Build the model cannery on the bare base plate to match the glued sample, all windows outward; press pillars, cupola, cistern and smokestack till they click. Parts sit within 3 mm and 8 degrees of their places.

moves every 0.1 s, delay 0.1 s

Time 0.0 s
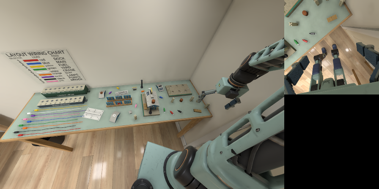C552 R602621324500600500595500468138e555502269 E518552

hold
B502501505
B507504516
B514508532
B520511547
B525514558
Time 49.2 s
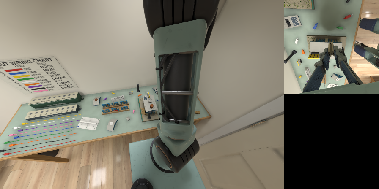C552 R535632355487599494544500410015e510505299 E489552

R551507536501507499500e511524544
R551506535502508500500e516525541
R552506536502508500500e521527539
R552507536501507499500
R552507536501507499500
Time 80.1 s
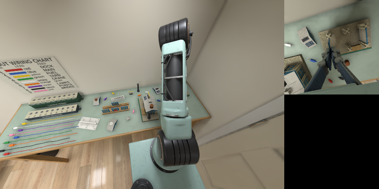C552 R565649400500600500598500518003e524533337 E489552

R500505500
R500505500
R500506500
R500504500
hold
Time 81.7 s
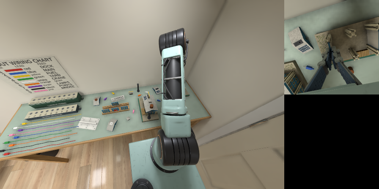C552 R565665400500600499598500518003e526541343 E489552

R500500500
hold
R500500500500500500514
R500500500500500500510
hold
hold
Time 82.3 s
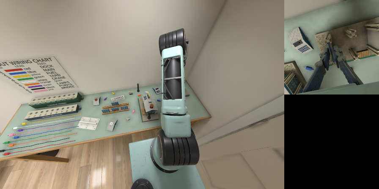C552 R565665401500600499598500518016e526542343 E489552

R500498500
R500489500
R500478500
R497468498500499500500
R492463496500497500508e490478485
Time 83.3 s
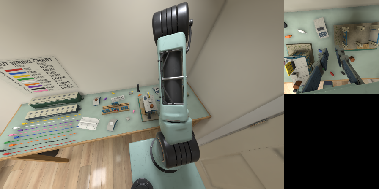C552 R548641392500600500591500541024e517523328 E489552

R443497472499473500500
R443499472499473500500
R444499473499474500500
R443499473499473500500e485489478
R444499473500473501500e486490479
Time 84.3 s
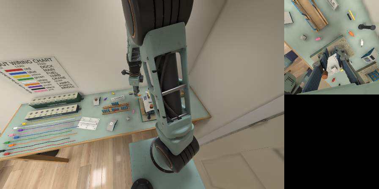C552 R485639363501600500512500599024e502509302 E489552

R448514475500479501500
R457526480500485501500
R471533486500491500500
R485531492
R495523498500499501500
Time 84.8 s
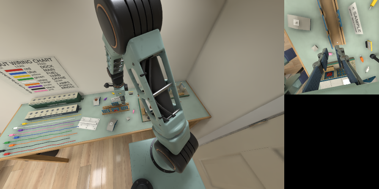C552 R462651352501600500482500598024e491513303 E489552

R500512500
hold
hold
hold
R500510500
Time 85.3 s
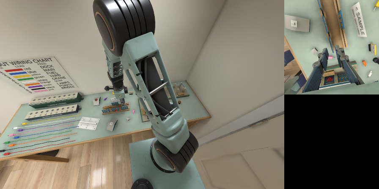C552 R461656352500600500482500598024e488516306 E489552

R500520500e490511509
R500525500e489514512
R500525500e490514513
R500519500e493512511
R500513500e495508507
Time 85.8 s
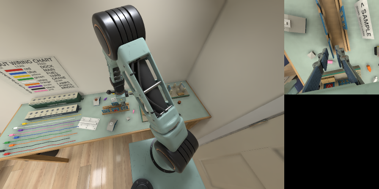C552 R461667352500600500482500598024e484521311 E489552

R500507500e498504503
Re499502501
R500500500
R500499500499501500476
hold
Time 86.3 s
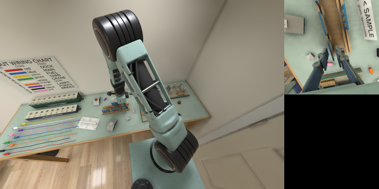C552 R461669352500600500482500598024e483523313 E489552

R500500500500500500500
hold
hold
hold
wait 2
R500489500
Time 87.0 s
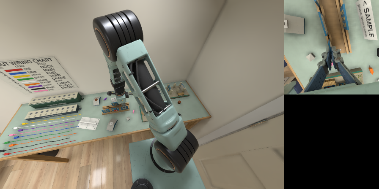C552 R461669352500600500482500598003e483523313 E489552

R500476500
R501463501500502500500
R504456502500505500500
R511448505500512500500
R519444509499520500500
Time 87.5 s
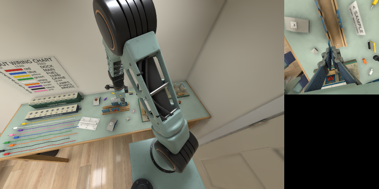C552 R463651353500600501489499599003e489515305 E489552

R530451515499528500500
R539462521499535499500
R547476524499538499500e512495495
R551487526499539499500e507499503
R552496527500539500500e505502510
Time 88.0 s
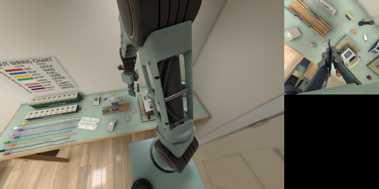C552 R483630363500600500546500589003e501506296 E489552

R553500528500539500500
R552501527500538499500
R552501526500538499500
R553500527500538499500
R552500527500538500500
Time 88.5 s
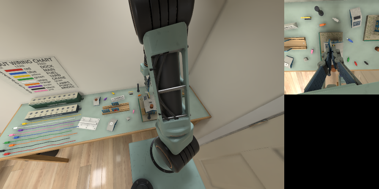C552 R512630377500600499594501533003e504509304 E489552

R551501527501538500500
R552501526501538499500
R552500526500538499500e505520529
R552500527500538500500e507522531
R552501527501537500500e511524531
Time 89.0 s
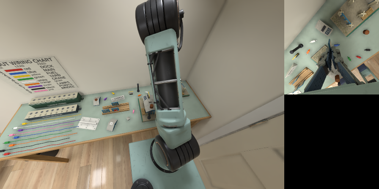C552 R541630391499600499592500462003e507517319 E489552

R553501527501538499500
R552501526501538499500
R553502527501538500500
R555508528501534500500
R555516528501529500500
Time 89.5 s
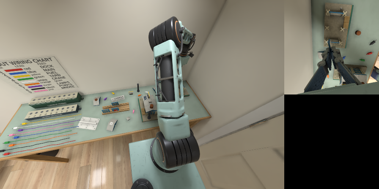C552 R570631405499600500544500410003e517533337 E489552

R543528522501519500500
R530536515501512499500
R516534509501506499500
R505525504
R500512501
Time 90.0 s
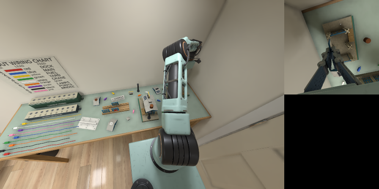C552 R588646413499600499518499402003e534553348 E489552

hold
hold
R500500500500500500500
hold
R499503500
R499506500
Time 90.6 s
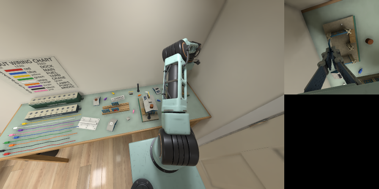C552 R588648414500600500518500402003e534554348 E489552

R499507500501500500500
R499506500
R500505500
R500506500
hold
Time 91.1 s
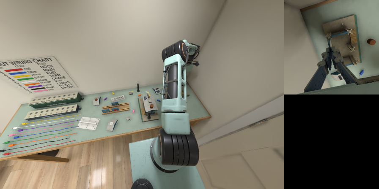C552 R588652414500600501518501402003e534555349 E489552

hold
hold
R500500500
R500502500
R500508500e497507503
R500515500e498511505
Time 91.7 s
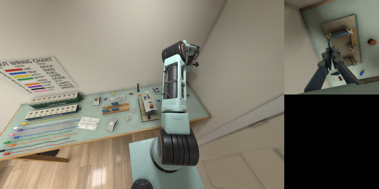C552 R588653414500600501518501402003e534555349 E489552

R500521500e500511504
R500523500e502511504
R500520500
R500515501
R500508500
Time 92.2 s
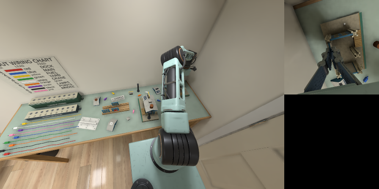C552 R588664414500600501518501402003e534561351 E489552

hold
hold
hold
hold
R500500500500500500514
R500500500500500500510
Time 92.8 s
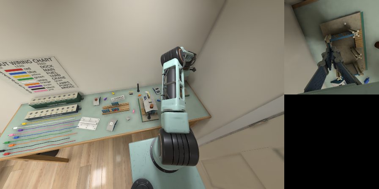C552 R588665414500600501518501402003e534562351 E489552

hold
hold
R500494500
R500484500
R496474498
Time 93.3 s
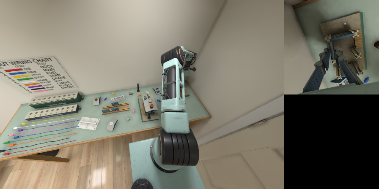C552 R588663414500600501518501402016e534562351 E489552

R487469495
R472470490499500500508
R455478484
R444487480
R439493478e452473480
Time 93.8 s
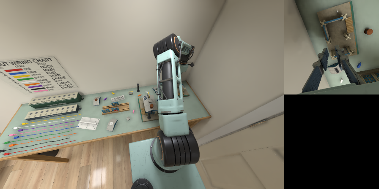C552 R572649408500600501518501402024e523548346 E489552

R441496478e455478479
R440498478499500500500e459480477
R439498477
R440498478
R440498478
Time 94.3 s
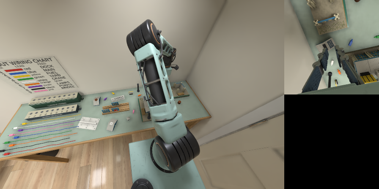C552 R539647397500600501518501402024e499534333 E489552

R440499478
R440498478e470491472
R440498478e471494472
R440498478e474494472
R441499478e476496472
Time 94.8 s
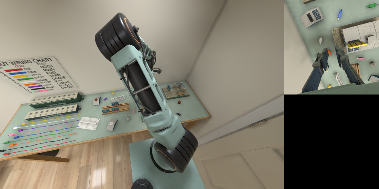C552 R506646385500600501518501402024e482527317 E489552

R440499478
R439498478
R440498478
R441498478
R439500477499500501500e479506476
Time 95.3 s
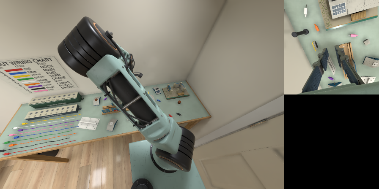C552 R472645374500600501518501402024e470526302 E489552

R440502478
R445508480
R452516482
R465521487
R482522494
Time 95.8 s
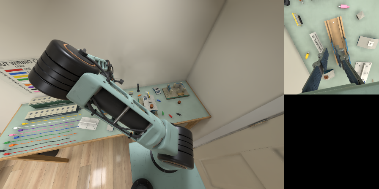C552 R443650363500600500518500402024e459531291 E489552

R495516499
R500508500
hold
hold
hold
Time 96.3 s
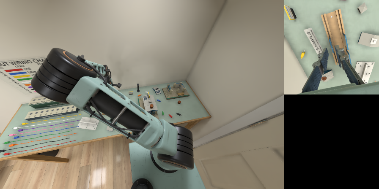C552 R440656362500600500518501402024e455535292 E489552

R500509500
R500519500
R500525501499500499500
R501525501e492516507
R501520500e494512504
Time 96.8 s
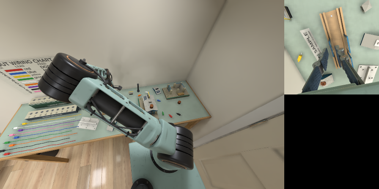C552 R440664363501600499518499402024e454539294 E489552

R500513499e497507503
R500507500e499503502
hold
hold
R500499500500500500476
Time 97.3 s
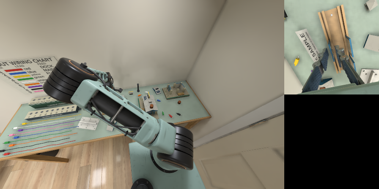C552 R440669363500600500518500402024e452543296 E489552

hold
R500500500
hold
hold
hold
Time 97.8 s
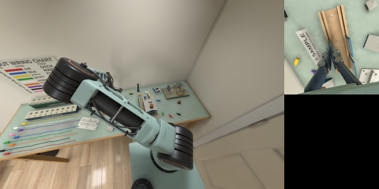C552 R440669363500600500518500402003e452543296 E489552

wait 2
R500489500
R502478501
R510472504500498500500
R521472508500494500500
R538477515500486500500
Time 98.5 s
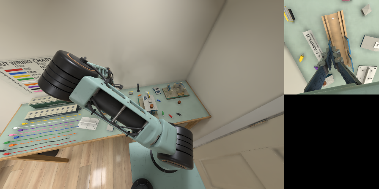C552 R443660364500600500520500402003e455538294 E489552

R551484520500477500500e525481519
R552490520500470500500e526485522
R549493519500465500500
R545495517500463499500
R544497517500463499500
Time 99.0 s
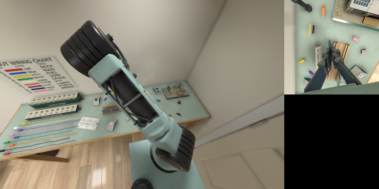C552 R469652373500600500566500425003e469527304 E489552

R543496517500463500500
R544496517501463500500
R544496517501463500500
R544496517500463499500
R544496518500463499500
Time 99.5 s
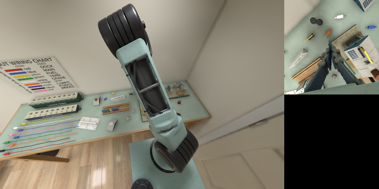C552 R493650382500600500599500486003e486523315 E489552

R543496517500463500500
R544496517501462500500e530500515
R545496518501462500500e529501514
R544497517501463500500
R544496517501463499500
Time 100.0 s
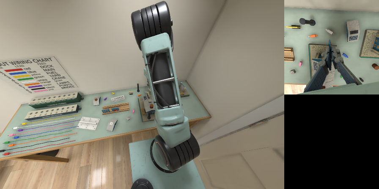C552 R518648391500600500584500554003e503522324 E489552

R544496517501463499500
R543496517500463500500
R544496517500463500500
R546496517501463500500
R549496518501464500500
